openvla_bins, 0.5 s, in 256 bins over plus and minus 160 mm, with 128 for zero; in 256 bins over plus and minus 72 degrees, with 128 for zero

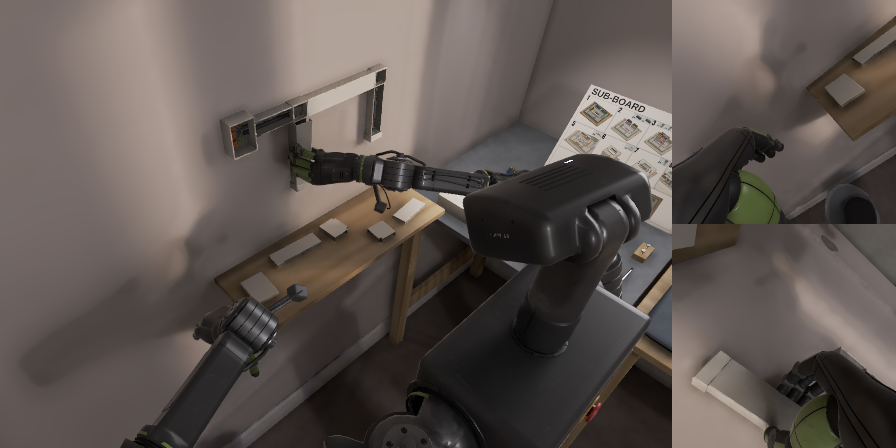R -70 -154 1110, -59 -54 60, -80 42 -42, 36, tips 15 22 124, 21 73 126, 4 73 125, -12 72 121, -28 70 109. L -183 228 889, -1 74 68, 67 51 -54, 96, tips 15 12 123, 21 -106 124, 4 -106 125, -13 -107 122, -28 -104 102. Base. Camera 1769, 1 -74 -68

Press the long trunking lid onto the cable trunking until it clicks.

124 124 130 125 122 119 55 128 128 128 128 128 128 128 128 128 128 128 128 128 128 128 128 128 128 128 128 128 255 128 128 128 128 128 128 128 128 128 128 128 128 128 128 128 128 128 128
